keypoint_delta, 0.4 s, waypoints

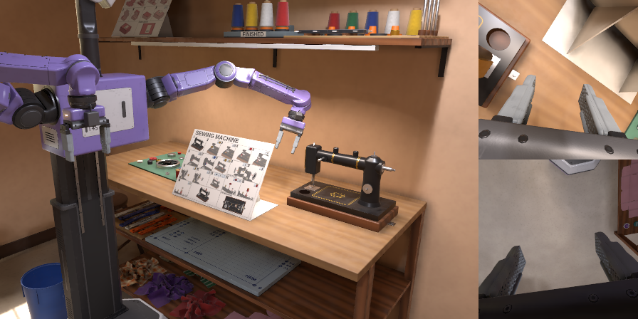R -404 294 1035, 0 100 0, 65 0 76, 94. L 192 433 1600, -33 90 -29, -93 -25 27, 59. Base. Camera 1445, 0 29 96, 100 -1 0

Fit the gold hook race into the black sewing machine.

R500500500500500500500500500 L449565652508491461503512540 B500500500
